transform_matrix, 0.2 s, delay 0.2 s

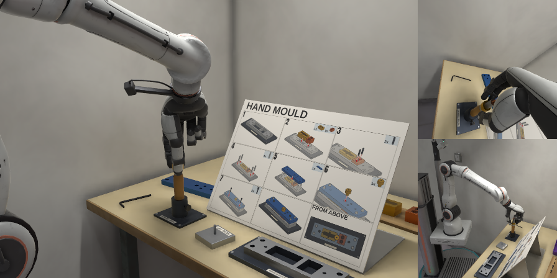R 555 -58 140, 1 -1 -100, 86 51 0, 30, tips 21 41 176, 34 92 178, 9 92 178, -14 57 94, -30 55 85. Base. Camera -320 -501 466, 89 37 -26, 37 -93 -2
matrix: -0.512 0.859 0.010 0.555 0.859 0.512 -0.010 -0.058 -0.014 0.004 -1.000 0.140; gripper: 0.030; thumb: 0.021 0.041 0.176; index: 0.034 0.092 0.178; middle: 0.009 0.092 0.178; ring: -0.014 0.057 0.094; little: -0.030 0.055 0.085
base: 0.000 0.000 0.000

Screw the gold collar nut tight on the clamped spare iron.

matrix: -0.935 0.356 0.005 0.556 0.356 0.935 0.003 -0.058 -0.004 0.004 -1.000 0.139; thumb: 0.022 0.041 0.176; middle: 0.009 0.091 0.178; ring: -0.014 0.058 0.093; little: -0.030 0.056 0.084
